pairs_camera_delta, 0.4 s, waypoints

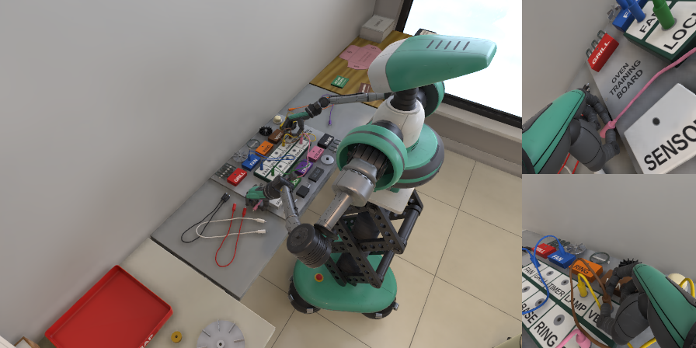R 136 -179 1602, -27 95 16, -94 -30 14, 3, tips 21 33 107, 23 56 108, 7 45 63, -10 44 56, -22 42 50. L -20 137 1375, -14 78 61, 78 47 -42, 2, tips 18 -33 106, 19 -57 108, 7 -43 71, -9 -40 63, -21 -40 57. Base. Camera 1942, 0 -67 -75

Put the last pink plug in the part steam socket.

R: position x=-1 y=+2 z=+5 rotation rx=+0.2 ry=+0.0 rz=+0.0 grip=-3 thumb thumb_x=-2 thumb_y=+14 thumb_z=-7 index index_x=-2 index_y=-11 index_z=-6 middle middle_x=+0 middle_y=+0 middle_z=+0 ring ring_x=+0 ring_y=+0 ring_z=+0 little little_x=+1 little_y=-1 little_z=+1 | L: position x=-1 y=-4 z=-4 rotation rx=-0.1 ry=+0.0 rz=+0.0 grip=-2 thumb thumb_x=+0 thumb_y=-7 thumb_z=-3 index index_x=+1 index_y=+7 index_z=-4 middle middle_x=+0 middle_y=+0 middle_z=-5 ring ring_x=-1 ring_y=+0 ring_z=-4 little little_x=+0 little_y=+0 little_z=-3 | base forward=+0 left=+0 turn_left=+0.0
